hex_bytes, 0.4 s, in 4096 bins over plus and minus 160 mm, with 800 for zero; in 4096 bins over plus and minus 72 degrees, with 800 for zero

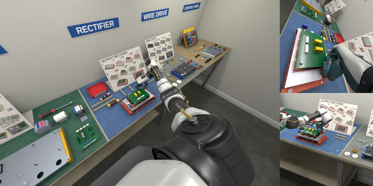R 8 620 598, -8 100 -2, -98 -8 -17, 7, tips 20 31 105, 18 60 108, 6 45 63, -10 42 56, -22 42 51. Base. Head -39 48. Camera 698, 0 75 67, 100 0 0

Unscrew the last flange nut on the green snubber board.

7F97E07DD7FD7C3AEFE687F97F37FA800800800800800800800800800800800800800800800800800
